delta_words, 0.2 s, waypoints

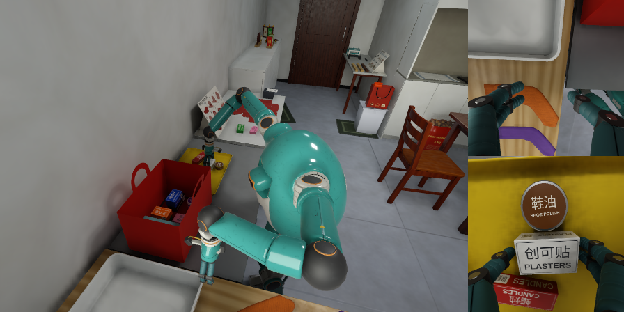R -131 960 1302, 0 100 0, -23 0 -97, 97, tips 0 -58 145, 12 56 146, -12 57 147. L -49 755 455, 0 100 0, 25 0 97, 68, tips 0 43 146, 12 -42 147, -12 -42 147. Base. Camera 986, 2 57 82, 100 -3 0

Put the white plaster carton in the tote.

R down 2 tipaway 0 open 1t500500500i500500500m500500500 L right 0 open 1t500501500i500500500 B500500500
